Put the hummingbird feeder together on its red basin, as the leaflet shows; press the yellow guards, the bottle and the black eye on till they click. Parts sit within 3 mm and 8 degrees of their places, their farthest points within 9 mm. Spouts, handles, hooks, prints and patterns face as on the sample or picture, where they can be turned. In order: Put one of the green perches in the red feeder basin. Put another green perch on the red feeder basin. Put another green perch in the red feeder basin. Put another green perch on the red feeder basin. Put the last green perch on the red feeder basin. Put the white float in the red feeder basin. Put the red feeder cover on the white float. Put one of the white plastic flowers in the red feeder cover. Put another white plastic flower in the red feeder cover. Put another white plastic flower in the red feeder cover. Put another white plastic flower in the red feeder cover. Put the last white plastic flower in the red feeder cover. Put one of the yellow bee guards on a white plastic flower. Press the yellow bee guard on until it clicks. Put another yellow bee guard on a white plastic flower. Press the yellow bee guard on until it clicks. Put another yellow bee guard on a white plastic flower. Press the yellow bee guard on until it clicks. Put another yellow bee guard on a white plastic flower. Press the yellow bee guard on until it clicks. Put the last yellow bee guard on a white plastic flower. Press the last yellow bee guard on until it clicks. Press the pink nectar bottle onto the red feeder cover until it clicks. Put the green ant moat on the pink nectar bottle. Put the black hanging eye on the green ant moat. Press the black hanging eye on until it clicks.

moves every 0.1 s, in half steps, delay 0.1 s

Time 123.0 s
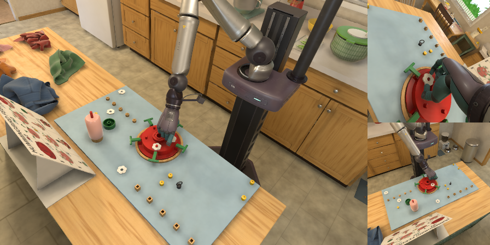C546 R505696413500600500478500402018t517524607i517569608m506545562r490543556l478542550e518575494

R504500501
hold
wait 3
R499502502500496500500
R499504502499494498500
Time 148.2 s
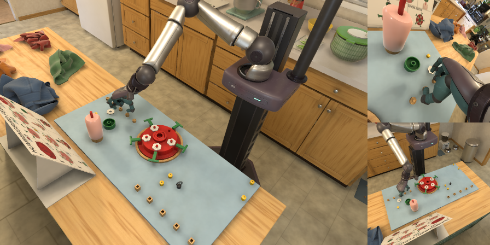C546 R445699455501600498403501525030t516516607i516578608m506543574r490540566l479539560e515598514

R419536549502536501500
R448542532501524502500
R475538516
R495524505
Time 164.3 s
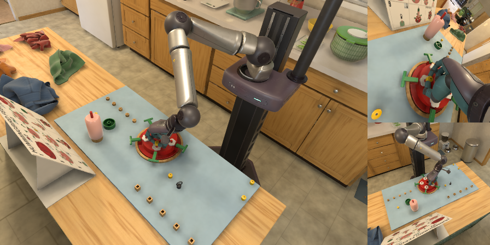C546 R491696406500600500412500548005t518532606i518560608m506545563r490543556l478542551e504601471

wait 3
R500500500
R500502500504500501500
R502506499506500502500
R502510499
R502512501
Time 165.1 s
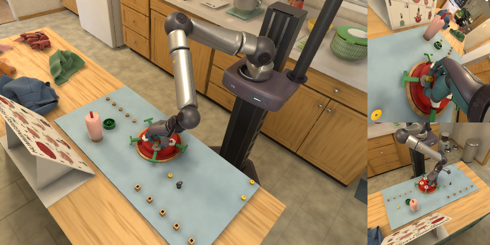C546 R491696406500600502413499548005t518532606i518560608m506545563r490543556l478542551e504602469

R501514502
R501512502
hold
hold
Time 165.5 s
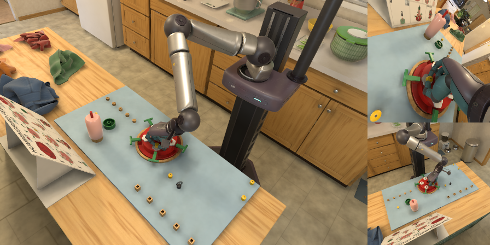C546 R491699406499600503413498548005t518532606i518560608m506545563r490543556l478542551e504603468

hold
Rt500504498i501495497
Rt500501499i500498499
Rt500499500i500501500
Rt500496501i500503500
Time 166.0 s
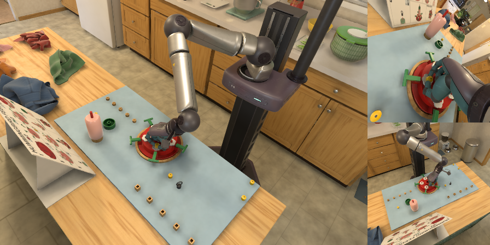C546 R491699406499600503413498548005t518532606i518560608m506545563r490543556l478542551e504603468

Rt500494500i500505500
hold
Rt500499500i499504500m500499503r500499502l500499502
Rm500499507r500499504l501498503
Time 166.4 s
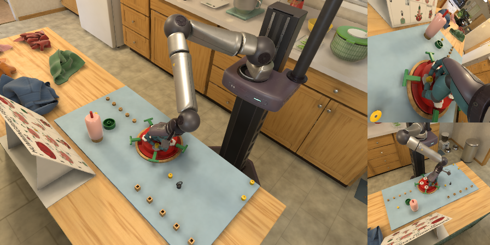C546 R491699406499600503413498548013t518527606i518565608m506545563r490543556l478542551e504603468

R502498501t500501500m500498507r501497505l501498506
R502490501498500499500m500499507r500499506l500499503
R504482501496498499500m500500505r500500504l500500502
R503476503m500501504r500501503l500500502
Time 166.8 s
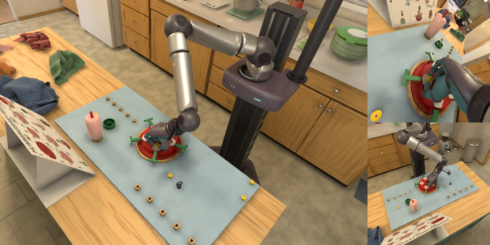C546 R491699406499600503413498548012t518528607i517567608m506542571r490540562l478540556e504603468

R503476503496500499500r500500502
R503482503496500499500r500500502
Ri500499500l501500502
Rr500500501
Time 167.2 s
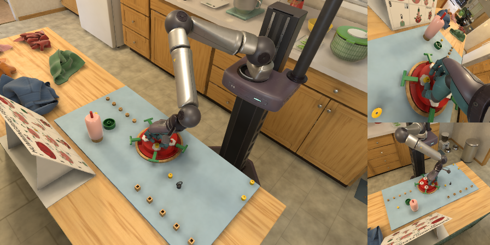C546 R492695406500600500412500548013t518528606i517567608m506543574r490541565l478540558e505600470

Rt500505500i501495500l501499502
Ri501495500
Ri501495500
Ri501495500
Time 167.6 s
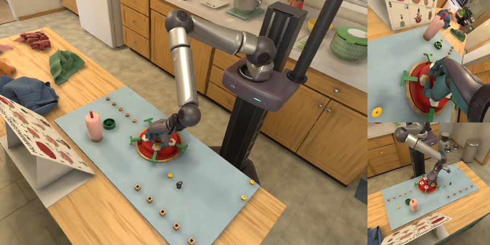C546 R492695406500600500412500548007t518531607i518563608m506543574r490540566l479539560e505600471

Rt500501500i500496500
Rt500502500i500497500
Rt500503500
Rt500503500
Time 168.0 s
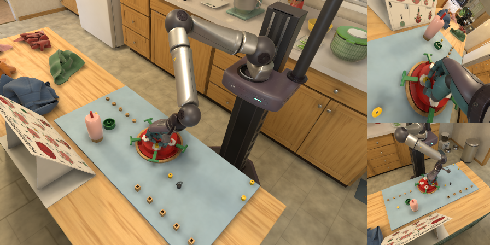C546 R492695406500600500412500548002t518534607i518558608m506544574r490540566l479539560e505600471

Rt500503498i501495498m500500499r500500499l500500499
Rt500502500i500499500m500500501r500499500
Rt500504497i501495497m500500499r500500499
R502506501t500500501i500502501m500500501r500500501e498510501
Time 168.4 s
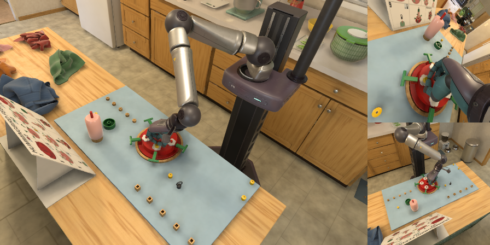C546 R492695406500600500412500548000t518537606i519555607m507543574r490540566l479539559e505600471

R502514501e497516497
R502520501e495522495
R502522499i499502501
R504528499
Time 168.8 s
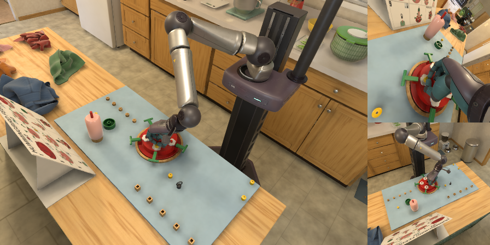C546 R492696406500600500412500548000t518538605i519555606m507543574r490540566l479539559e504601471

R504534499t500498502i499503502
Rt501499501i500500501m500500499r500500499
Rt501504500i500495500m500500497r500500497l500501498
R506528502t502510498i502490498l501500497
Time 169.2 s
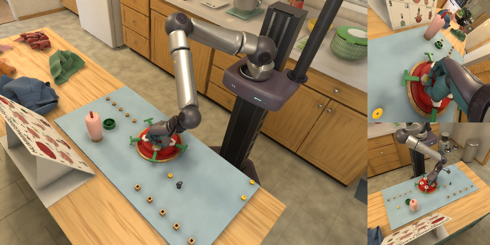C546 R492697405499600500412499548000t517538602i519556604m507544574r490540566l479539559e504602470

Rt503516493i503485494m500500497r500500497l501500497
Rt503516493i503485494m500500497r500500497l501501498
Rt502512495i501488496m500500497r500500497l501501498
Rt503511496i502489497m500500497r500500497l500500498
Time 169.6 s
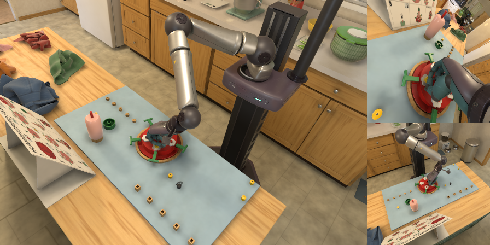C546 R491698406499600499412499548000t517542601i520554602m507544570r490540562l479540556e504603470

Rt503509497i502490498m500500497r500500497l500500498
R506520502t502508498i501491499m500500497l500500498
R506512502t502507498i501492499m500500497r500501497l500501498
R504502501m500500497l500501498
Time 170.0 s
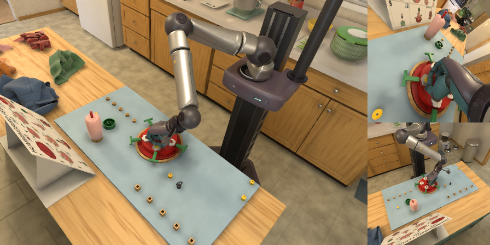C546 R491697406499600500412499548000t518542602i521553603m507544566r490540559l479540553e504603470

R504494501t501506498i499494499
R506478502t501505499i500495500
R510456501t501500500i500500501m500500502r500500503l501499503e506476508
R531448485500498500500t500488503i498513503m500500507r499502505l501498507e507474496
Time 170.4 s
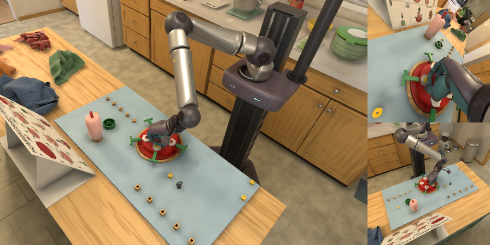C546 R492696406500600500412500548000t517541604i519552605m507544564r490541557l479541552e504601470

R567458466500492500500t500485503i497516502m500500506r500499507e507486467
R602482444500488500500t500486504i498513502r500499505e507498434
R621500433500486500500t500493501m499500505r500498503l500500502e509510411
R628512430500486500500i500502500r500500502e513522398
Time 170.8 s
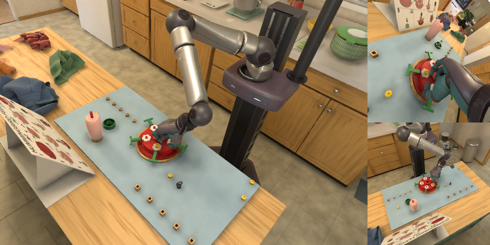C546 R502690400500600500410500544014t517527607i517567608m507544570r490540564l479539558e505598467

R630516431500486500500e515530394
R630518431500486500500m500500501l500500501e523534388
R632518431500486500500e530534386
R630516431500486500500e538534386
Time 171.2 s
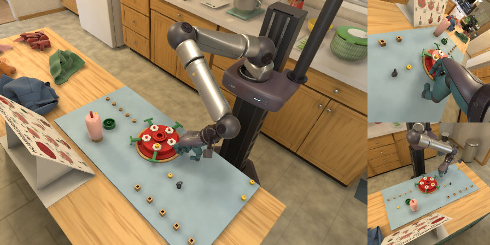C546 R523692388500600500407500537015t517526607i517568607m506543574r490540566l479539560e508602450

R630516429500484500500e547532386
R628516430500484500500e554534388
R630518431500484500500e572520383
R630518431500486500500e584504386
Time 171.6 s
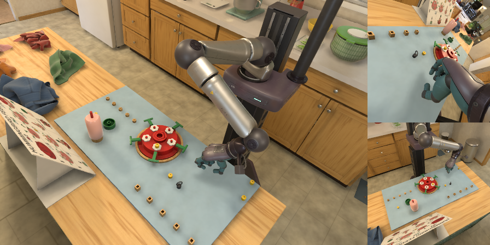C546 R544695376500600500404499529015t517526607i517568607m506543574r490540566l479539560e515607431

R630518431498486499500e591506392
R624520431498486499500e590518404
R616530437500486500500e587532415
R591538452500490500500e571540434
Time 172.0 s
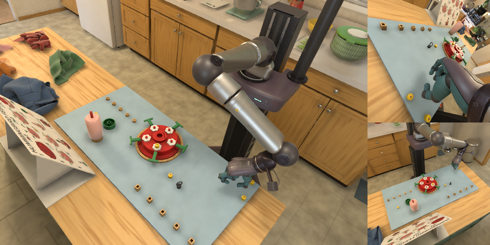C546 R563698366499600500402499522015t517526607i517568607m506543574r490540566l479539560e529609413

R559544472
R526536488
R507524498499498498500
hold
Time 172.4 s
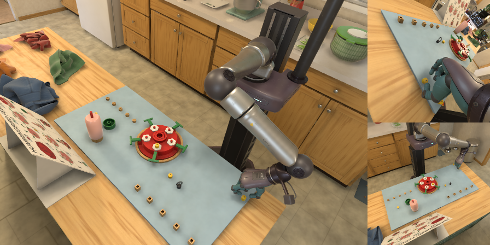C546 R575705359499600500402499518015t517526607i517568607m506543574r490540566l479539560e539615404

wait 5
R499498504
hold
hold
R499498504
hold
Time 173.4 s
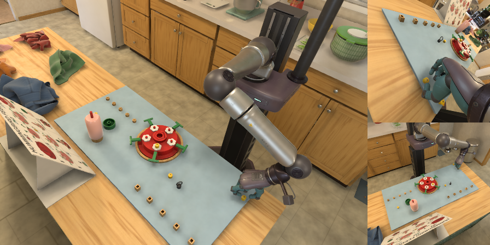C546 R575706359500600500401500517015t517526607i517568607m506543574r490540566l479539560e539616404

hold
R499510504
R499522504
R499530504
R499526502
hold
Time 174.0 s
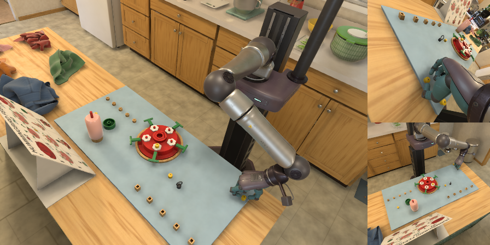C546 R575708359500600500401500517015t517526607i517568607m506543574r490540566l479539560e539617403

R499506502
hold
Rt500505499i500495500
hold
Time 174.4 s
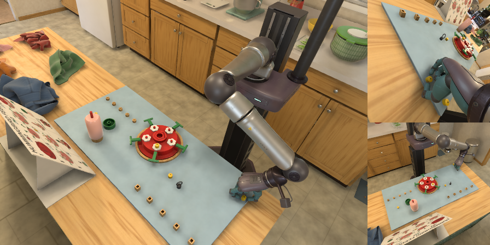C546 R575711359500600500401500517015t517526607i517568607m506543574r490540566l479539560e540618403

Rt500505500
Ri500495500
Ri500495500
Rt500501500
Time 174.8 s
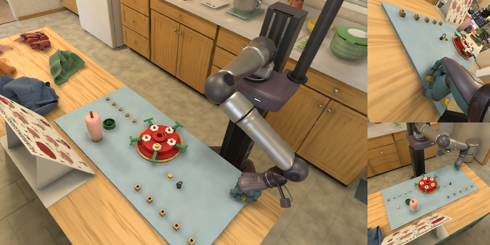C546 R575711359500600500401500517008t517531607i518563608m506543574r490540566l479539560e540618403

Rt500499500i500499500
Rt501501499i501498499m500500499r500500499l500500499
Rt501503498i501496498m500500497r500500497l500500497
Rt501505497i501495497l501500497
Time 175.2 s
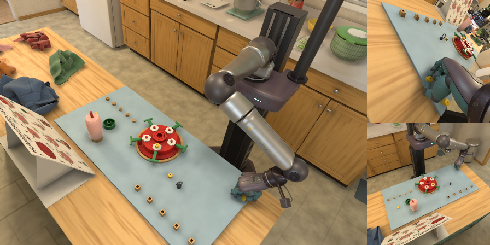C546 R575711359500600500401500517007t517531607i518561608m506543574r490540566l479539560e540618403

R499496504m500500497r500500497
R499478504t500506498i501494498m500500497r500500497l501501497e492494506
R493460511m500500497e487482511
R471446530t500505498m500500497r500500497e466468528
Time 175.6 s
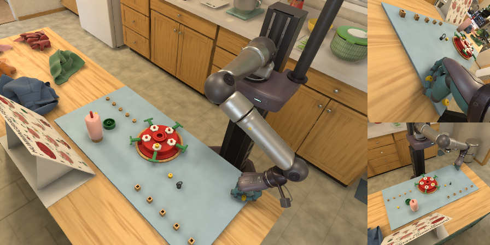C546 R575710359500600500401500517004t518532606i518560607m506543570r490540562l479539556e539618403

R444446556500502500500m500500497r500500497l500500498e441454553
R419456580e425452571
R405468593i501493497m500500497r500501497l500500498e419456586
R402476598500502500500e419458596
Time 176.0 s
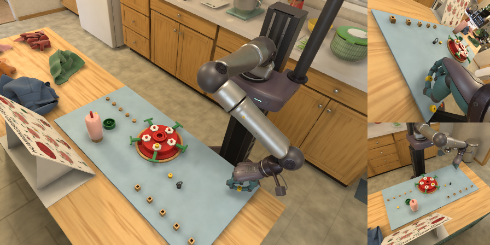C546 R567702366500600500402500518004t517533606i519560608m506543566r491540559l479540553e531612410

R399480600e425458602
R399480602499504502500m500501498r499501499l500501499e432456608
R399480602e438454616
R399480602502504501500e445456624
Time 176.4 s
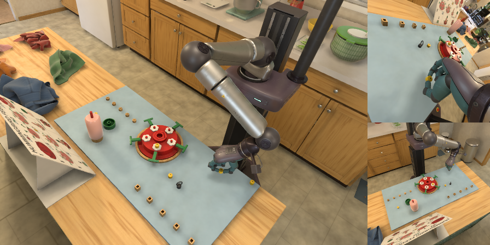C546 R551699382500600500402500519004t517533606i519560608m506544564r490541557l479540552e518604427

R399480600m500501499r500502499l500501499e454452628
R399480600502504501500e463452633
R399480600e474450638
R401480600e486448641
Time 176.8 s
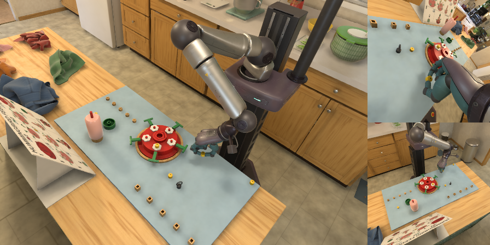C546 R534696398500600500402500521005t517533606i519560608m506545562r490543556l478541551e510597447

R401480600500502500500e498448642
R401480600e508448641
R399482600500504500500e518452635
R407492595e522464622
